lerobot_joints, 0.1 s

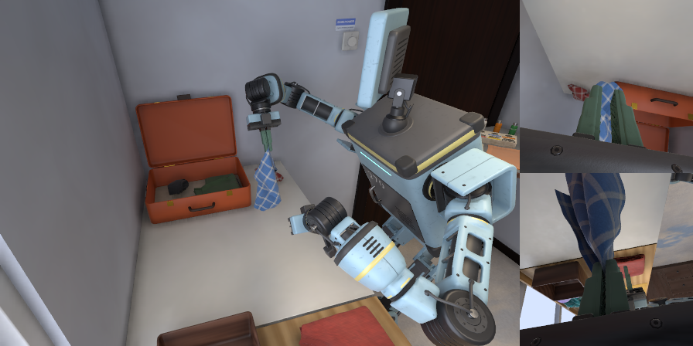R joints 144 51 -89 100 128 -82 -38, 482 -172 333, -1 51 -86, -100 -3 0, 2. L joints 95 47 -55 116 101 -71 -28, 460 89 191, 0 -71 -71, 100 0 0, 12. Torso joints 369. Base. Camera 734 720 773, -21 -84 -50, -97 26 -3
{"right_j1.pos": 144.2, "right_j2.pos": 51.1, "right_j3.pos": -89.3, "right_j4.pos": 100.2, "right_j5.pos": 128.3, "right_j6.pos": -81.9, "right_j7.pos": -38.5, "right_grip.pos": 2, "left_j1.pos": 94.8, "left_j2.pos": 46.9, "left_j3.pos": -55.3, "left_j4.pos": 116.1, "left_j5.pos": 101.4, "left_j6.pos": -70.8, "left_j7.pos": -27.5, "left_grip.pos": 11, "t1.pos": 369.0, "forward.pos": 0.0, "left.pos": 0.0, "turn_left.pos": 0.0}

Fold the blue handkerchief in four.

{"right_j1.pos": 143.9, "right_j2.pos": 48.3, "right_j3.pos": -87.5, "right_j4.pos": 96.6, "right_j5.pos": 129.8, "right_j6.pos": -80.4, "right_j7.pos": -36.8, "right_grip.pos": 0, "left_j1.pos": 94.8, "left_j2.pos": 46.8, "left_j3.pos": -55.3, "left_j4.pos": 116.2, "left_j5.pos": 101.4, "left_j6.pos": -70.8, "left_j7.pos": -27.4, "left_grip.pos": 11, "t1.pos": 369.0, "forward.pos": 0.1, "left.pos": -0.1, "turn_left.pos": 0.0}
